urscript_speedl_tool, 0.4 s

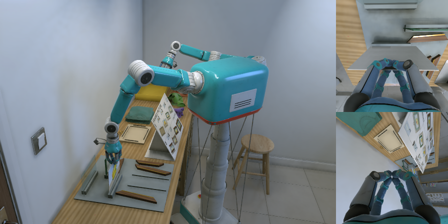R -18 681 1884, -41 81 -41, 9 -41 -91, 5, tips 0 -9 124, 9 0 123, 0 9 123, -9 0 123. L -242 909 1197, 0 100 -1, -58 1 81, 0, tips 0 6 122, 6 0 123, 0 -7 122, -7 0 122. Base. Camera 1079, 2 46 89, 100 -4 0

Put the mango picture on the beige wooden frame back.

speedl(in_tool([0.000, 0.000, 0.000, 0.00, 0.00, 0.00]), a=5) # right
rq_move(247) # right
set_thumb([0.000, 0.000, 0.000]) # right
set_index([0.000, 0.000, 0.000]) # right
set_middle([0.000, 0.000, 0.000]) # right
set_ring([0.000, 0.000, 0.000]) # right
speedl(in_tool([-0.085, 0.206, -0.077, 0.02, 0.02, 0.00]), a=5) # left
rq_move(255) # left
set_thumb([0.000, 0.000, 0.000]) # left
set_index([0.000, 0.000, 0.000]) # left
set_middle([0.000, 0.000, 0.000]) # left
set_ring([0.000, 0.000, 0.000]) # left
set_base([0.000, 0.000, 0.000])
